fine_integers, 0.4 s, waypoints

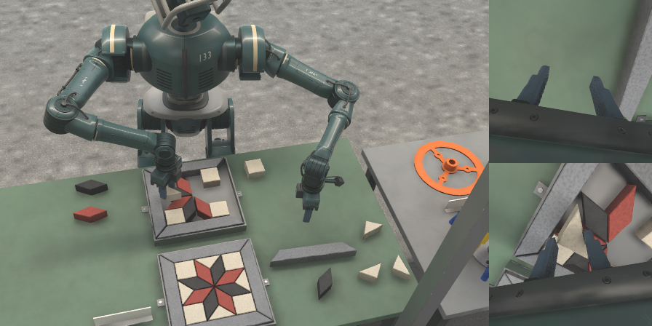R 368 -64 103, 0 -1 -100, -85 52 -1, 39. L 445 377 80, 0 0 -100, 99 -13 0, 60. Base. Camera 1531 1 1584, -65 10 -76, 8 100 6
36815,-6357,10338,-15366,27391,-109,3877,44528,37655,7952,23526,20741,-10,5996,0,0,0

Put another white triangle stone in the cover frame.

29398,-1519,10066,-20990,23372,-13,2741,47013,52367,7539,19297,24796,20,5996,-2,-1,0
